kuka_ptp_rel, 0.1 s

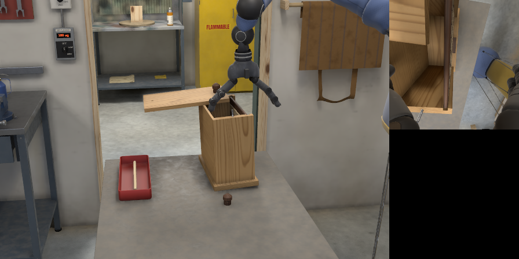R joints 121 40 -121 123 -70 16 -26, 630 -211 254, -4 0 -100, -97 -26 4, 152, tips 0 -119 155, 15 118 160, -15 119 160. Torso joints 792. Base. Camera 668 1509 797, 8 -94 -34, -100 -8 -1

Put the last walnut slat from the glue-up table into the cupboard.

PTP_REL {A1 0.82, A2 -0.10, A3 -0.21, A4 0.02, A5 0.06, A6 0.70, A7 0.03}
SET_torso({t1 -1.0})
